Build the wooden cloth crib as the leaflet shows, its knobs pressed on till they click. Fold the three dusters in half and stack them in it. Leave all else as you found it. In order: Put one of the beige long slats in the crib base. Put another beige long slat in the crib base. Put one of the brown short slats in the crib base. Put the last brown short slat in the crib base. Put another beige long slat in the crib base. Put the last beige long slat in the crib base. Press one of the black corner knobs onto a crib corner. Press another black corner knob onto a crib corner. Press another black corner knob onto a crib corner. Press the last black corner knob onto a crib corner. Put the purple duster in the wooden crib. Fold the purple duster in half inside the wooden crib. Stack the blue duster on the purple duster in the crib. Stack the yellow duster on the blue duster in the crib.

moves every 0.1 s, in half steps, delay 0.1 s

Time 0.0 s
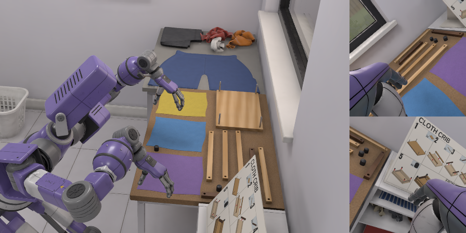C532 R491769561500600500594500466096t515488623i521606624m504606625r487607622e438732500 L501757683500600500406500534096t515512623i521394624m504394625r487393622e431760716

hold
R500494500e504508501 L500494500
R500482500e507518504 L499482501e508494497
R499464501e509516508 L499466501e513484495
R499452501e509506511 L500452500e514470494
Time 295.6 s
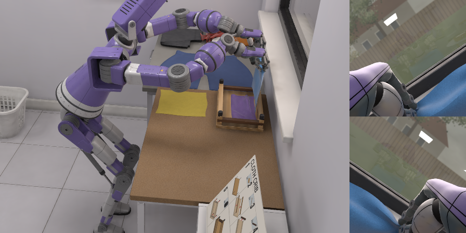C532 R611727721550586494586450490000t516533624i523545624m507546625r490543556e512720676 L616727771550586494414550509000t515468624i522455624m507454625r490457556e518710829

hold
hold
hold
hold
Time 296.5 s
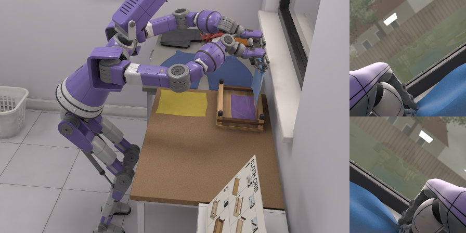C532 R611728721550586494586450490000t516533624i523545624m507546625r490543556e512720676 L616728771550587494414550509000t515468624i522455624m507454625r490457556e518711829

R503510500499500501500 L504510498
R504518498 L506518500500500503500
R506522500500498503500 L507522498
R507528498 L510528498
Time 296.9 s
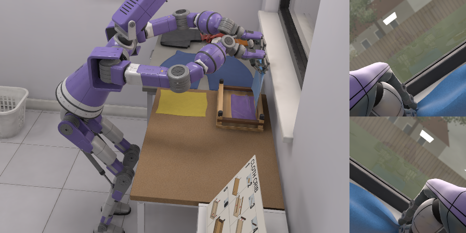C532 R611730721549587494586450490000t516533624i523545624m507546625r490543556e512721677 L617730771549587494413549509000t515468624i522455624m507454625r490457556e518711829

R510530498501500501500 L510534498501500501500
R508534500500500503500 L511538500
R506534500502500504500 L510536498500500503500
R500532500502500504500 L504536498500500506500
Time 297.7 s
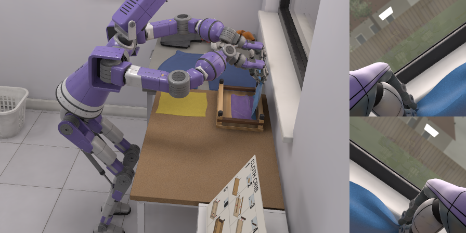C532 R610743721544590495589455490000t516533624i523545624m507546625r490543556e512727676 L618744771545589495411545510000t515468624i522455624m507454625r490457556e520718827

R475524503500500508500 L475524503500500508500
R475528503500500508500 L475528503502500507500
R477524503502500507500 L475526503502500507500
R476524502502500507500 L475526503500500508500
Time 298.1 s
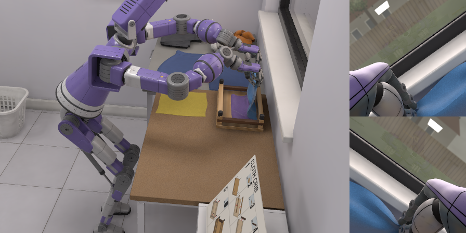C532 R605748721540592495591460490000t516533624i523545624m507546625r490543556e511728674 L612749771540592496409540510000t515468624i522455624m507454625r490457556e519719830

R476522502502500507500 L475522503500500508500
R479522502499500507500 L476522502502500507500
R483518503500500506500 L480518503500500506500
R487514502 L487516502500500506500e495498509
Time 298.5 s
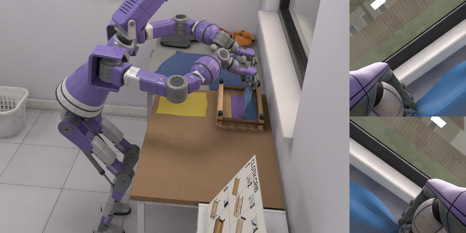C532 R601752722536593496593464490000t516533624i523545624m507546625r490543556e510730671 L607754772535593496407536510000t515468624i522455624m507454625r490457556e517720833

R492510500500500503500 L492510500e499494501
R494506500500500503500
L497500500
hold
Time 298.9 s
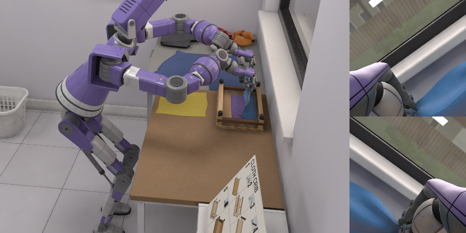C532 R599754722534594496593466490000t516533624i523545624m507546625r490543556e509731671 L606756772534594496407534510000t515468624i522455624m507454625r490457556e517719834

hold
hold
hold
hold
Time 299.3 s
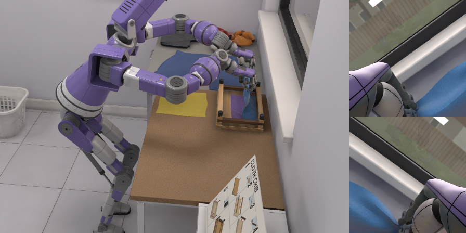C532 R599754722534594496594466490000t516533624i523545624m507546625r490543556e509731671 L606756772534594496406534510000t515468624i522455624m507454625r490457556e517720834

L500498500
hold
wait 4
R497502500 L496504502
R493506502 L490508502
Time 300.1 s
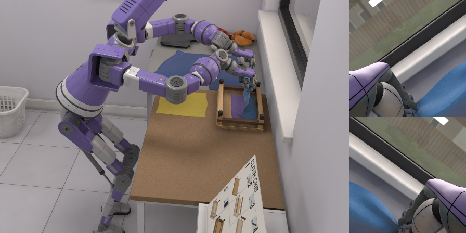C532 R599754722534594496594466490000t516533624i523545624m507546625r490543556e509731671 L606756772534594496406534510000t515468624i522455624m507454625r490457556e517720834

R487512502500500503500 L484514502500500503500
R483516500 L482518502
R479522502502500504500 L477524503502500504500
R475526503502500504500 L472528503502500504500
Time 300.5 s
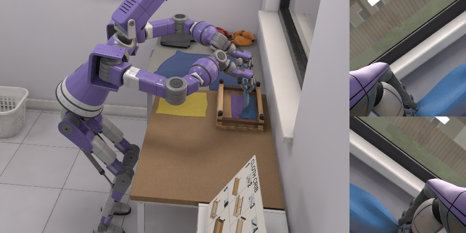C532 R597756722533594496594467490000t516533624i523545624m507546625r490543556e509732670 L603758773533594496406533510000t515468624i522455624m507454625r490457556e516721836

R473526505500500506500 L469530503500500506500
R473526502500500506500 L469530503500500506500
R473526502500500506500 L469528503500500506500
R473526502500502506500 L470528505502500504500
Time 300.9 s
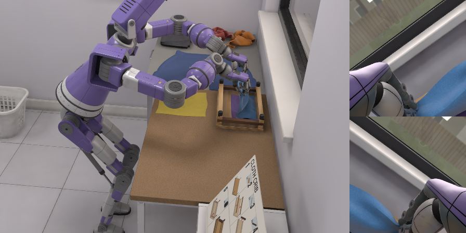C532 R591761723529596497595470490000t516533624i523545624m507546625r490543556e507735668 L597764773529595496405530511000t515468624i522455624m507454625r490457556e514723839

R473526505 L470530505500500506500
R473526505502500504500 L472530503500500506500
R476524502502500504500 L473524502502500504500e493502510
R480518500500500506500 L476520502502500504500e493500510
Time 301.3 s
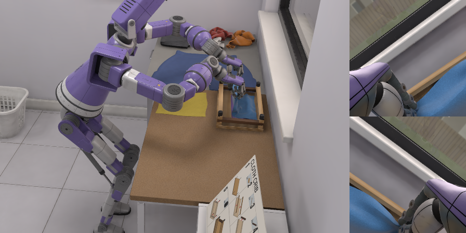C532 R586767724527596497596473489000t516533624i523545624m507546625r490543556e506738666 L591770774526596497404526511000t515468624i522455624m507454625r490457556e512725842

R484514502 L484514502e495500509
R490510502e498498496 L490512502500500503500
L494506500
R499500501 L497502500
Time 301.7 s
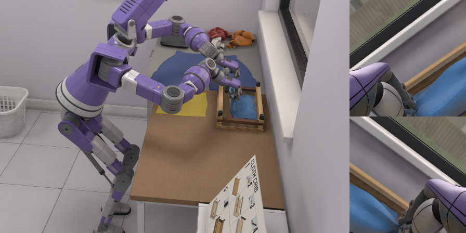C532 R582770724524597497596475489000t516533624i523545624m507546625r490543556e505739665 L587773775524597497404524511000t515468624i522455624m507454625r490457556e511726843

hold
hold
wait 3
R497502500501500501500 L497502500
R493506502 L496506502500500503500
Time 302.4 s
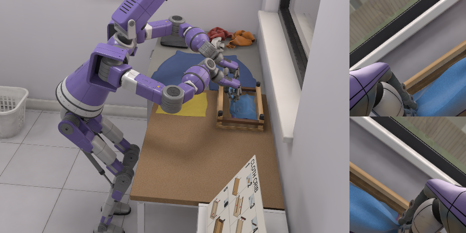C532 R582770724524597497596475489000t516533624i523545624m507546625r490543556e505739665 L586774775524597497404524511000t515468624i522455624m507454625r490457556e511726843

R490510502 L497508503
R490514502500500503500 L503508503500500503500
R499516501500500506500 L513510501502500504500
R509516503 L523510500500500506500
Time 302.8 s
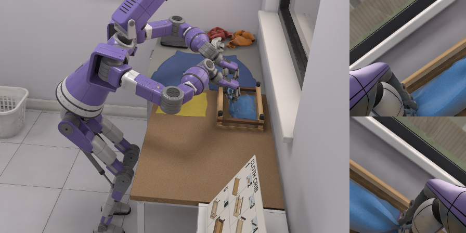C532 R580772725523597498597477489000t516533624i523545624m507546625r490543556e505740664 L586775775523597497403523511000t515468624i522455624m507454625r490457556e511726843

R520514500502500504500 L527512498
R525514499502500504500 L527510498500500503500
R530512498502500504500 L527510498502500504500
R531514499500500506500 L527510498
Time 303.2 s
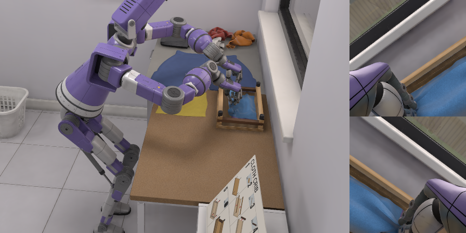C532 R583775725520598498597480489000t516533624i523545624m507546625r490543556e506741666 L591777775519598498403520511000t515468624i522455624m507454625r490457556e513727840

R531514499 L527512498500500503500
R531514499500500503500 L527512498499502504500
R528514499500500503500 L525512499502500504500
R528516497502500504500 L524514498500500503500
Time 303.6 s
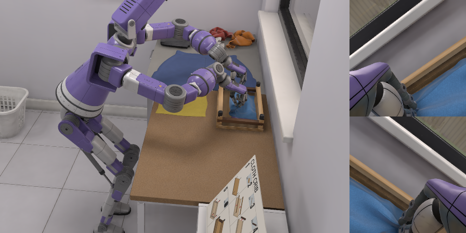C532 R589778725517599498598483489000t516533624i523545624m507546625r490543556e508741671 L596780774516599498402516511000t515468624i522455624m507454625r490457556e516728836

R527516498 L524516498500500503500
R527518498500500503500e507496518 L524516498500500503500e509500479
R525518499500500503500 L524514498
R525520497500500503500 L521514498500500503500
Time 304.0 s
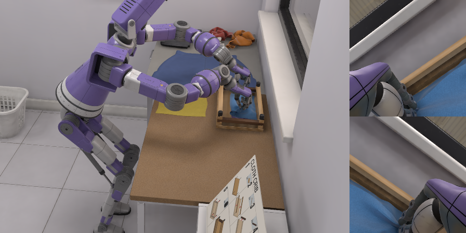C532 R595782724514599499598486489000t516533624i523545624m507546625r490543556e509741675 L601783774514599498402514511000t515468624i522455624m507454625r490457556e518729832

R521522498 L517520500
R518524498 L514520500
R510522498500500500500 L508520500
R504522498 L504520498
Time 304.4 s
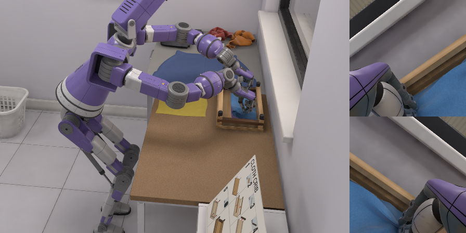C532 R599786724512599499599487489000t516533624i523545624m507546625r490543556e510742679 L605786774512599498401512512000t515468624i522455624m507454625r490457556e519730828

R503516500 L500516500
R500514500 L500510500
R500508500 L500506500
hold
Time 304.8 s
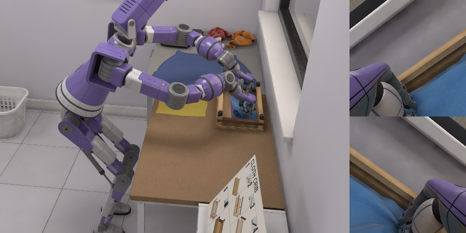C532 R600789724512599499599488489000t516533624i523545624m507546625r490543556e510744680 L605790774512599498401513511000t515468624i522455624m507454625r490457556e520732827

hold
hold
R501498499500500497500
R501496499498500493500 L500500500501500501500
R504494496498500487500
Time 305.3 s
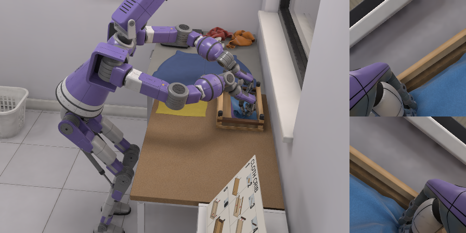C532 R600790724513599499599487489000t516533624i523545624m507546625r490543556e510744680 L605790774513599498401513511000t515468624i522455624m507454625r490457556e520732827

R506492497498500484500
R507492496498500482500
R506492497498500482500
R507496496498500482500
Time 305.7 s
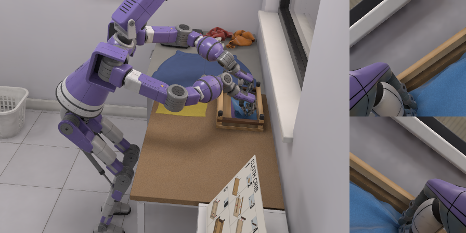C532 R602788723523597498597477489000t516533624i523545624m507546625r490543556e509745677 L605790774512599499401512512000t515468624i522455624m507454625r490457556e520732827

R508500497498500482500e494506492
R508504497497500480500
R508502497498500482500
R506506497500500486500
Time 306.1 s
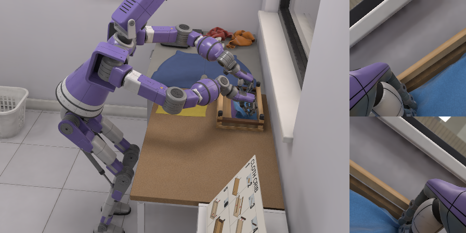C532 R604787722536593496593464490000t516533624i523545624m507546625r490543556e508747675 L605790774512599499401512512000t515468624i522455624m507454625r490457556e520731827

R504502498498500490500
hold
R501500499500500497500
hold
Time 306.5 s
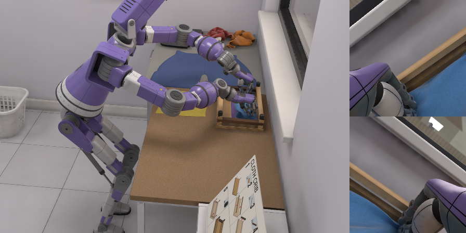C532 R605788722543590495590457490000t516533624i523545624m507546625r490543556e507749675 L605790774512599499401512512000t515468624i522455624m507454625r490457556e520732827

hold
hold
R496494502499500501500 L499494501
R493488502499500504500 L496488502499500499500
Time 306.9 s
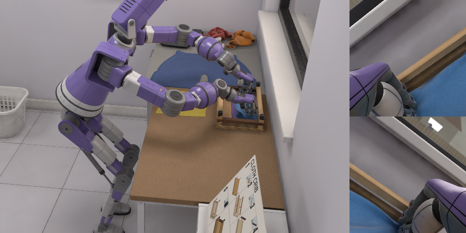C532 R605788722543590496589457490000t516533624i523545624m507546625r490543556e506749675 L605790774512599499401512512000t515468624i522455624m507454625r490457556e520732827

R489480500500500506500 L492480500500500497500
R484476502500500508500 L487476502500500497500
R477468503500500511500 L484468502500500497500
R473464505500500511500 L480464503498500496500
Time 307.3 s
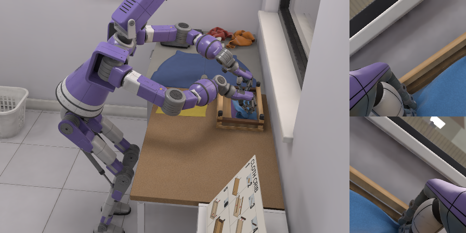C532 R602784722539592495591461490000t516533624i523545624m507546625r490543556e507747673 L603786774514599498402514511000t515468624i522455624m507454625r490457556e519730829

R470466505500500511500 L476466502
R465470505500500511500e501476484 L472468503498500496500e489480526
R462476505502500510500 L469474503500500497500
R459478505502500510500 L466478504500500497500
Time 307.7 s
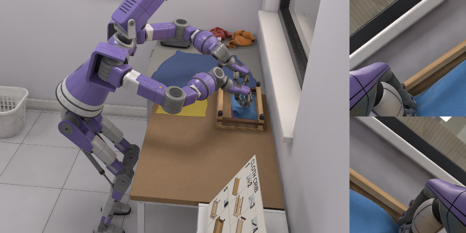C532 R595777723532595496594468490000t516533624i523545624m507546625r490543556e507743671 L598779774517599498402517511000t515468624i522455624m507454625r490457556e517727834

R459480505502500510500 L463478504500500497500
R458482507502500510500 L460480504498500496500
R458484507502502510500 L460484504498500496500
R458486507500500508500 L460490504500500497500
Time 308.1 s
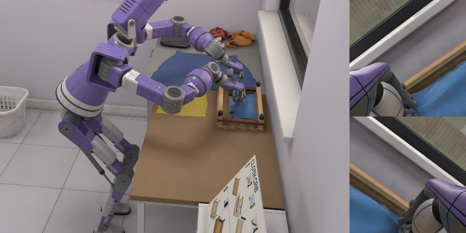C532 R586774724526597497596474489000t516533624i523545624m507546625r490543556e506741667 L591774775520598497403520511000t515468624i522455624m507454625r490457556e513725840

R455494507499500507500 L460494504
R453500505e493496485 L459498505
R453506505500500503500 L459502505
R456506505 L459506505
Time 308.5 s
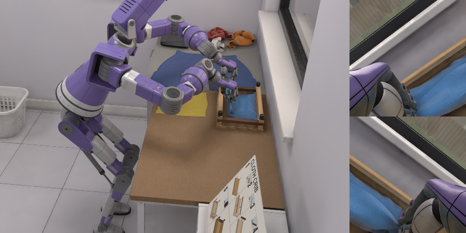C532 R577772726522597497597478489000t516533624i523545624m507546625r490543556e505741665 L583773776521598497403521511000t515468624i522455624m507454625r490457556e510725845

R459508505500500503500 L463508504
R466508504 L469506503e489494514
R475506503 L476504502
R482504502501500501500 L484502502
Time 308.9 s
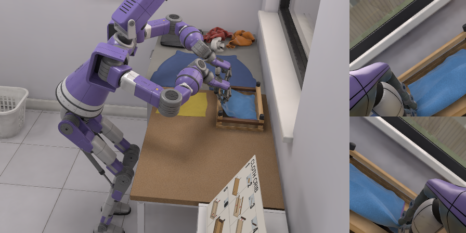C532 R569774726521598497597479489000t516533624i523545624m507546625r490543556e503742662 L576775777521598497403521511000t515468624i522455624m507454625r490457556e507726848

R490500502 L492500500
hold
hold
hold
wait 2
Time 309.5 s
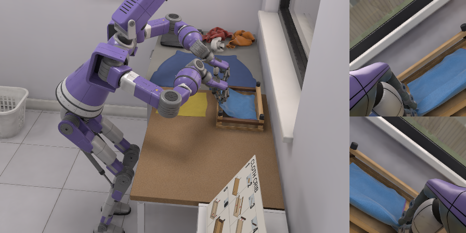C532 R567774727521598498597479489000t516533624i523545624m507546625r490543556e503743662 L574775777520598497403521511000t515468624i522455624m507454625r490457556e506725849

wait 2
R504502498 L506502500
R510504498 L508502500
R516506498499500501500 L516502498
R521506498e504492507 L521502498
R527506498500500503500 L527504498
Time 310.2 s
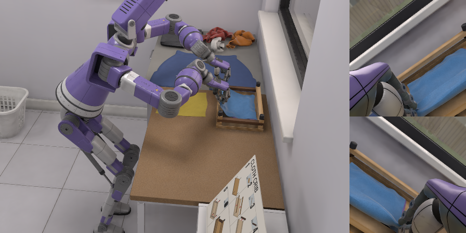C532 R569775726520598497597479489000t516533624i523545624m507546625r490543556e503743662 L576775777520598497403521511000t515468624i522455624m507454625r490457556e507725848

R531506497 L530506498501500501500
R531510497 L531510497
R532510495501500501500 L534508496500500503500
R532512495 L530510498
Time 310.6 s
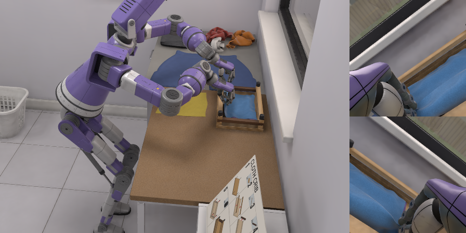C532 R575776726519598497598481489000t516533624i523545624m507546625r490543556e504742664 L581776776520598498403520511000t515468624i522455624m507454625r490457556e509725845

R532512498 L530510498
R532512498499500501500 L530512498500500500500
R531512497500500503500 L531512497500498503500
R531512497 L531514497
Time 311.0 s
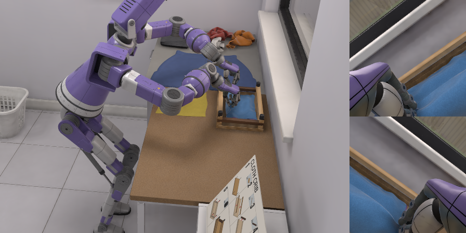C532 R581779725518598498598482489000t516533624i523545624m507546625r490543556e505743667 L588778776518598498402518511000t515468624i522455624m507454625r490457556e512727842

R531514497501500501500 L530514498500500503500
R531514497 L530514498
R531514497 L531512497
R531512497500500500500e510496518 L531514497
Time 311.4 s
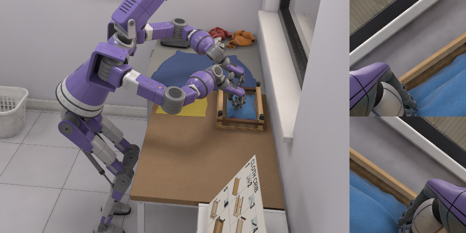C532 R588782725516599498598484489000t516533624i523545624m507546625r490543556e507743670 L594781775516599498402516511000t515468624i522455624m507454625r490457556e515728838

R532512498e510494518 L531512497
R532510498 L530514498e512500479
R531512497 L528512497500500497500
R530514498500500497500 L528512497
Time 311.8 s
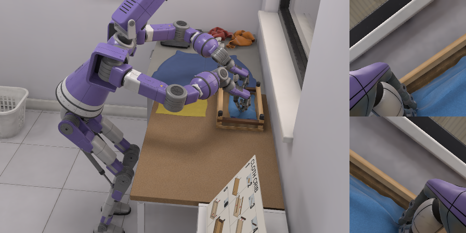C532 R594784724516599498598484489000t516533624i523545624m507546625r490543556e509743674 L600784775516599498402516511000t515468624i522455624m507454625r490457556e517729833

R527516498 L524516498
R518518498 L517518497
R511518497 L510520498
R507518498 L504516498
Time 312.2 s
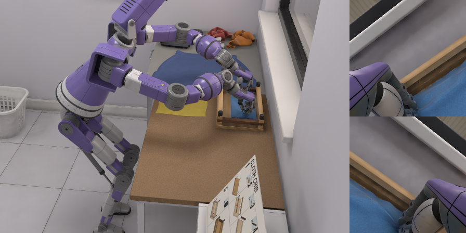C532 R600787724517599498598483489000t516533624i523545624m507546625r490543556e510743678 L605787774517599498402517511000t515468624i522455624m507454625r490457556e519731830

R504514498 L503512500
R501506501
hold
L500500500
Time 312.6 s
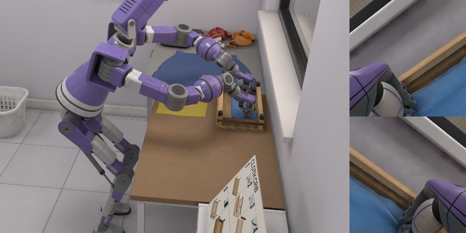C532 R601790723517599498598483489000t516533624i523545624m507546625r490543556e510745679 L606790774517598498402517511000t515468624i522455624m507454625r490457556e519732829

hold
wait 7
R501500499500500497500 L500500500500500497500
R501500499498500496500 L501500501
R503500500500500494500 L503500500500500494500
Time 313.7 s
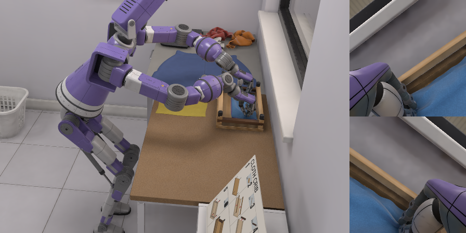C532 R601790723518598498598482489000t516533624i523545624m507546625r490543556e510745679 L606790774518598498402518511000t515468624i522455624m507454625r490457556e519732829

R504500501500500492500 L504500498498500493500
R503500500500500492500 L503502500498500490500
R501500501498500490500 L503500500498500490500
R503498500498500490500 L503500500500500492500
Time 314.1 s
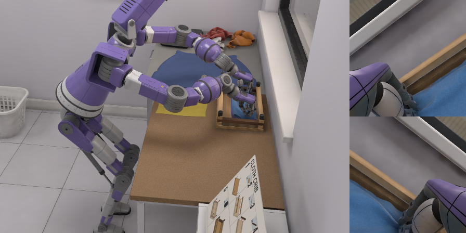C532 R601790723523597497597477489000t516533624i523545624m507546625r490543556e509746678 L607790774524597497403524511000t515468624i522455624m507454625r490457556e518733830

R504500498500500492500 L504500498498500493500
R504498498500500494500 L503502500498500493500
R503500500498500496500 L503500500500500494500
hold
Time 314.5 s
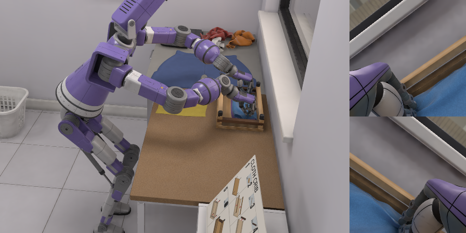C532 R602789723528596497595472489000t516533624i523545624m507546625r490543556e508747677 L607790774528596497405529511000t515468624i522455624m507454625r490457556e518735830

hold
L500500500
hold
Lm499506496
R497500500t500512496i500500499m499499498r500499502 L497500500t501489497i500500499m499501498r500501502
Rt500504499i501511503m500508500r500499505 L496500502t500495499i502488503m500492500r500502506
R496500499t500499500i502515502m500515501r500497507 L496500502t499500500i502485502m500486500r500501507
